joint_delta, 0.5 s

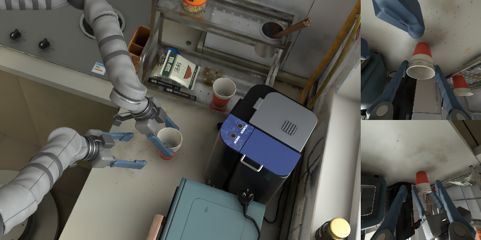R joints 101 16 -123 106 -162 47 -99, 602 73 110, 61 45 -65, -59 81 0, 82. L joints 84 30 -96 88 -147 79 -134, 698 143 91, 52 2 -85, -4 100 0, 72. Camera 734 -521 1312, -1 52 -85, 98 19 10

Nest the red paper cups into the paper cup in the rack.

L554509507485536542472495
